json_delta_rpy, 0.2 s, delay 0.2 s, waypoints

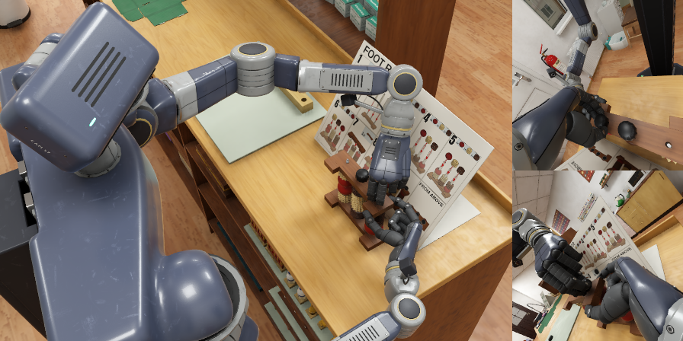R 512 1 996, -12 99 0, 99 12 0, 33, tips 15 13 124, 15 77 125, 6 45 63, -10 43 56, -22 42 51. L 519 28 1021, 0 0 -100, 66 76 0, 21, tips 15 -28 124, 23 -64 125, 6 -64 126, -10 -43 56, -22 -42 51. Base. Camera 90 -535 1972, 18 60 -78, 91 -40 -10

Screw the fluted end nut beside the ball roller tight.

{"right": {"position": {"x": -0.2, "y": -0.4, "z": -0.4}, "rotation": {"roll": 0.0, "pitch": -0.3, "yaw": 0.5}, "grip": 0.19, "thumb": {"thumb_x": 0.7, "thumb_y": 31.1, "thumb_z": -7.0}, "index": {"index_x": 3.6, "index_y": -29.5, "index_z": -7.8}, "middle": {"middle_x": 0.0, "middle_y": 0.0, "middle_z": -0.1}, "ring": {"ring_x": -0.1, "ring_y": 0.2, "ring_z": -0.2}, "little": {"little_x": 0.8, "little_y": -1.1, "little_z": 1.3}}, "left": {"position": {"x": 0.3, "y": 0.4, "z": -0.5}, "rotation": {"roll": 0.1, "pitch": 0.3, "yaw": 0.3}, "grip": 0.34, "thumb": {"thumb_x": -0.7, "thumb_y": 6.0, "thumb_z": 0.2}, "index": {"index_x": 0.1, "index_y": -6.3, "index_z": 0.3}, "middle": {"middle_x": -0.3, "middle_y": -7.0, "middle_z": -0.1}, "ring": {"ring_x": 0.5, "ring_y": 1.2, "ring_z": 0.2}, "little": {"little_x": 0.2, "little_y": 1.0, "little_z": 1.9}}}
